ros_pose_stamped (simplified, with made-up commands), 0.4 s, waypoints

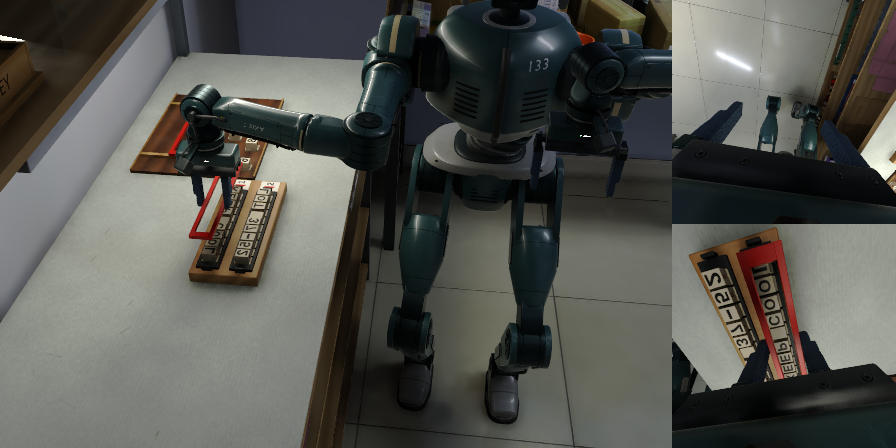R 347 -527 917, 0 0 -100, 6 -100 0, 43. L 398 121 1069, 0 0 -100, 0 -100 0, 110. Base. Camera 1467 -58 1790, -77 -16 -62, -19 98 -1
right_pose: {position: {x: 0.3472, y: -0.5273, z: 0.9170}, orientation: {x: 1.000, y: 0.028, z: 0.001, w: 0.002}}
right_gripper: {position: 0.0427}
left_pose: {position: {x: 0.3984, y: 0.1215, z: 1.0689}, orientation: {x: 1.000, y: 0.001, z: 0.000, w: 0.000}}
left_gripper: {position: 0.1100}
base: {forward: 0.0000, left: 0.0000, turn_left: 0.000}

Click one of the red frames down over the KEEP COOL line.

right_pose: {position: {x: 0.3626, y: -0.5164, z: 0.8913}, orientation: {x: 1.000, y: 0.028, z: 0.003, w: 0.001}}
right_gripper: {position: 0.0296}
left_pose: {position: {x: 0.3984, y: 0.1214, z: 1.0690}, orientation: {x: 1.000, y: 0.001, z: 0.000, w: 0.000}}
base: {forward: 0.0002, left: -0.0001, turn_left: 0.000}
